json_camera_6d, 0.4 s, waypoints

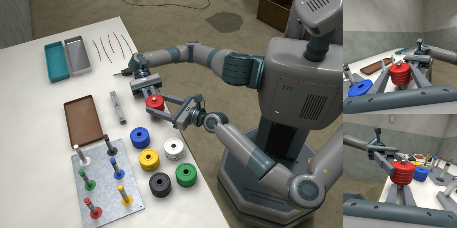R -59 -6 1132, 34 84 -41, -94 31 -15, 15. L -62 -42 1088, -83 -28 48, 53 -68 51, 69. Camera 875, -9 -64 -76
{"right": {"position": [-0.059, -0.006, 1.132], "rotation": [0.003, -0.439, -0.899, -0.940, 0.306, -0.152], "gripper": 0.015}, "left": {"position": [-0.062, -0.042, 1.088], "rotation": [-0.186, -0.682, -0.707, 0.526, -0.677, 0.514], "gripper": 0.069}}

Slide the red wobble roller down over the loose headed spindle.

{"right": {"position": [-0.059, -0.005, 1.132], "rotation": [0.002, -0.440, -0.898, -0.940, 0.306, -0.152], "gripper": 0.032}, "left": {"position": [-0.063, -0.042, 1.088], "rotation": [-0.185, -0.681, -0.708, 0.526, -0.677, 0.514], "gripper": 0.059}}
